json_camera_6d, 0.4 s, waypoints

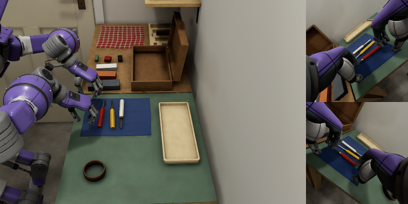R -250 56 1037, -2 72 70, 99 -10 14, 23, tips 15 27 125, 21 65 126, 4 66 126, -12 66 122. L -254 -29 1136, -2 78 62, -99 -9 8, 32, tips 15 -24 124, 21 -70 125, 4 -70 125, -12 -71 122. Base. Camera 1634, 2 -75 -66
{"right": {"position": [-0.250, 0.056, 1.037], "rotation": [-0.171, -0.689, 0.705, 0.985, -0.104, 0.137], "gripper": 0.023, "thumb": [0.015, 0.027, 0.125], "index": [0.021, 0.065, 0.126], "middle": [0.004, 0.066, 0.126], "ring": [-0.012, 0.066, 0.122]}, "left": {"position": [-0.254, -0.029, 1.136], "rotation": [-0.113, 0.616, -0.779, -0.993, -0.087, 0.075], "gripper": 0.032, "thumb": [0.015, -0.024, 0.124], "index": [0.021, -0.070, 0.125], "middle": [0.004, -0.070, 0.125], "ring": [-0.012, -0.071, 0.122]}, "base": [0.000, 0.000, 0.000]}

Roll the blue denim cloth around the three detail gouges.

{"right": {"position": [-0.248, 0.057, 1.038], "rotation": [-0.171, -0.689, 0.705, 0.985, -0.101, 0.139], "gripper": 0.024, "thumb": [0.015, 0.027, 0.125], "index": [0.021, 0.065, 0.126], "middle": [0.004, 0.066, 0.126], "ring": [-0.012, 0.066, 0.122]}, "left": {"position": [-0.252, -0.029, 1.136], "rotation": [-0.113, 0.616, -0.780, -0.993, -0.090, 0.073], "gripper": 0.032, "thumb": [0.015, -0.023, 0.124], "index": [0.021, -0.070, 0.125], "middle": [0.004, -0.070, 0.125], "ring": [-0.012, -0.071, 0.122]}, "base": [0.003, 0.000, 0.000]}
